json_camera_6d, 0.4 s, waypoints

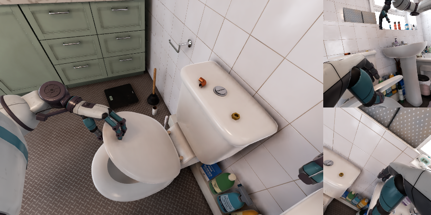R 249 60 199, -8 62 78, 92 -25 30, 119, tips 21 -14 152, 30 130 154, 6 130 155. L -187 111 569, 42 83 37, -90 33 29, 43, tips 22 -26 154, 30 -89 155, 6 -89 155. Camera 749, 8 -62 -78
{"right": {"position": [0.249, 0.060, 0.199], "rotation": [-0.377, -0.745, 0.551, 0.922, -0.248, 0.296], "gripper": 0.119, "thumb": [0.021, -0.014, 0.152], "index": [0.030, 0.130, 0.154], "middle": [0.006, 0.130, 0.155]}, "left": {"position": [-0.187, 0.111, 0.569], "rotation": [-0.118, 0.450, -0.885, -0.900, 0.328, 0.286], "gripper": 0.043, "thumb": [0.022, -0.026, 0.154], "index": [0.030, -0.089, 0.155], "middle": [0.006, -0.089, 0.155]}}

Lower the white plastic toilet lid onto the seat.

{"right": {"position": [0.250, 0.060, 0.199], "rotation": [-0.377, -0.744, 0.552, 0.923, -0.249, 0.295], "gripper": 0.119, "thumb": [0.021, -0.014, 0.152], "index": [0.030, 0.130, 0.154], "middle": [0.006, 0.130, 0.155]}, "left": {"position": [-0.250, 0.179, 0.619], "rotation": [-0.215, 0.546, -0.810, -0.790, 0.390, 0.473], "gripper": 0.041, "thumb": [0.022, -0.028, 0.153], "index": [0.030, -0.090, 0.155], "middle": [0.006, -0.090, 0.154]}}
